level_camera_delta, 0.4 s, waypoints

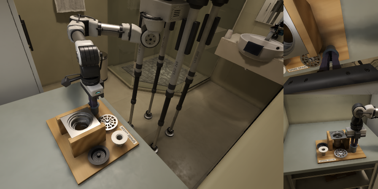R -143 480 489, 1 100 0, -61 0 79, 10. Camera 1358, 8 63 77, 99 -13 0

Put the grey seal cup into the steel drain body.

R501471504500500500502
